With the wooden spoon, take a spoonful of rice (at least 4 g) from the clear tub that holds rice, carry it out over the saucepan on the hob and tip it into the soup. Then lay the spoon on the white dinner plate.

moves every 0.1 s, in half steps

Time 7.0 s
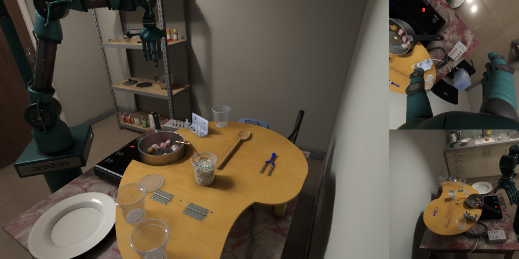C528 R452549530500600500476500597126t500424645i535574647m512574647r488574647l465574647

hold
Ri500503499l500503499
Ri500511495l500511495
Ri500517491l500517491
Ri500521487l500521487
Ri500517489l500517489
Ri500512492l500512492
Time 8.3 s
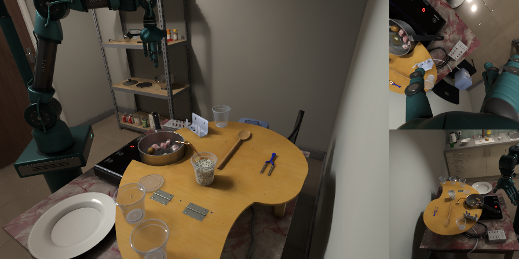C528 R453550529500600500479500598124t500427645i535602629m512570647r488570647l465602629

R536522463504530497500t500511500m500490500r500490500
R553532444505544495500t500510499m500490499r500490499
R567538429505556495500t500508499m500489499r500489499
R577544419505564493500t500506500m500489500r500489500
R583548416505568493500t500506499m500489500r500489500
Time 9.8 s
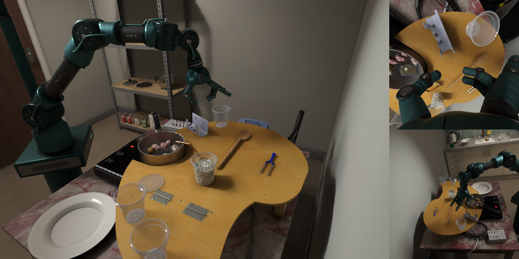C528 R509584473519598503597481517040t500466631i535603629m512524631r488524631l465603629

R581560417511566492500t500508497
R580562415510566490500t500507500m500499500r500499500
R577562421510562490500t500506501
R571562430511556492500
R559562443509546494500
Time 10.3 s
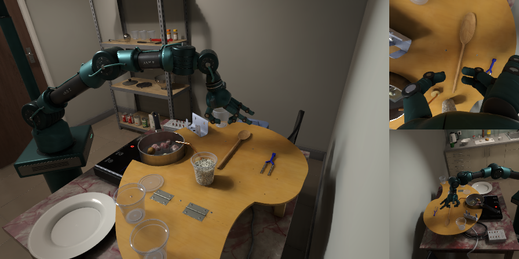C528 R528599453526597501590477462030t500474629i535603629m512522631r488522631l465603629

R545560455505534495500
R532554472503522495500
R520546484502512498500
R511532494
R506522499
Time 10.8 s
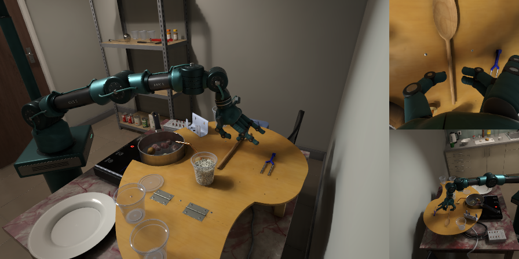C528 R535612446527596499581476446028t500476629i535603629m512522631r488522631l465603629

hold
R502504502
hold
R500502500
hold
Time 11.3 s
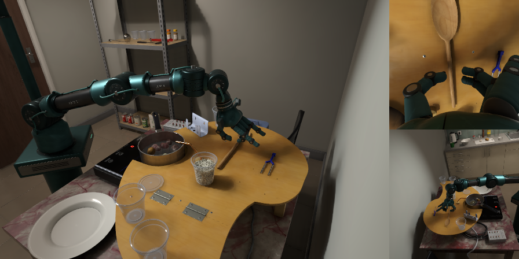C528 R536613446528596499581476446028t500476629i535603629m512522631r488522631l465603629

hold
hold
R500504502
R503508504
R503510506
R503510504
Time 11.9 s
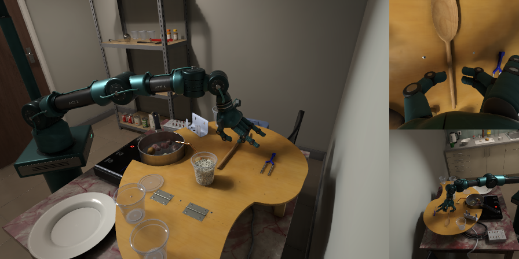C528 R536614447528596499581476446028t500476629i535603629m512522631r488522631l465603629

R503510504
R503512504
R503512504
R503510504
R503510504
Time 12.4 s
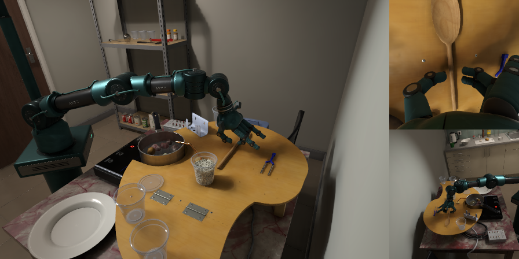C528 R537617448528596499581476446028t500476629i535603629m512522631r488522631l465603629

R503512504
R502512502
R500512500
R500512500
R500512500
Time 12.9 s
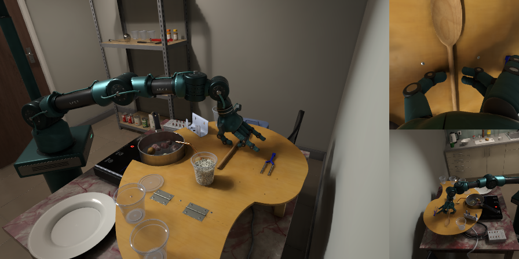C528 R537620448528596499581476446028t500476629i535603629m512522631r488522631l465603629

R500512500
R500510500
R500510500
R500500500
hold
Rt500499500
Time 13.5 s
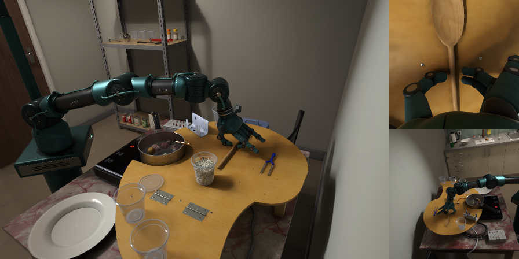C528 R537621448527596499581476446028t500476628i535603629m512522631r488522631l465603629

hold
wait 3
Rt500504500m500496500r500496500
Rt500505500m500495500r500495500
Rm500495500r500495500
Rt500504500m500495500r500495500
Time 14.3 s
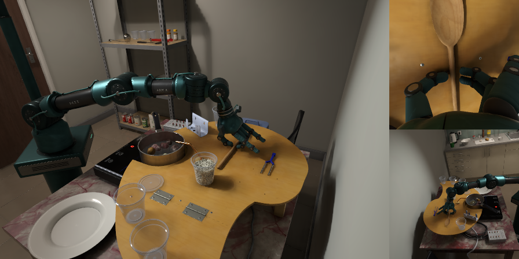C528 R537621448528596499581476446021t500479628i535603629m512518631r488518631l465603629

Rt500503500m500495500r500495500
Rt500503500m500495500r500495500
Rt500503500m500495500r500495500
Rt500504500m500495500r500495500
Rt500504500m500495500r500495500
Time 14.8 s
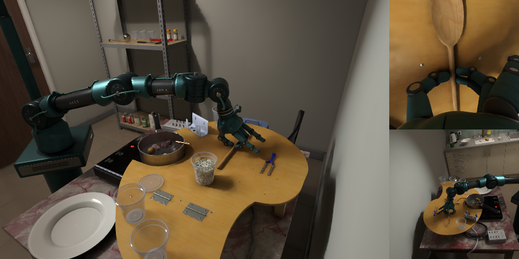C528 R537621448528596499581476446011t500482629i535603629m512511631r488511631l465603629

Rt500505500m500495500r500495500
Rt500505499m500495500r500495500
R502502500t500501498m500499499r500499499
R502504500t500502497i500499501m500498498r500498498l500499501
Rt500504496i500495504m500497497r500496497l500495504
